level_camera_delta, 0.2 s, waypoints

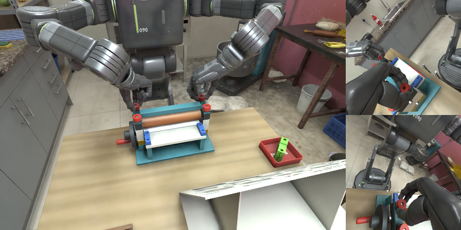R -125 369 489, 0 100 0, 29 0 96, 18, tips 14 31 123, 24 64 125, 6 64 124, -9 40 63, -21 39 57. L 95 370 536, 0 100 -1, 99 0 -13, 17, tips 17 -33 123, 24 -66 125, 6 -65 125, -10 -40 61, -21 -40 55. Base. Camera 1429, -1 64 76, 100 1 0

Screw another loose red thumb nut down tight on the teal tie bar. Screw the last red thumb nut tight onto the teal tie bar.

R498500501500551500485t503517495i499492497m500494498r500500498l500501498 L499500499501551499485t499484495i499510497m500507497r500500497l500500499 B500500500
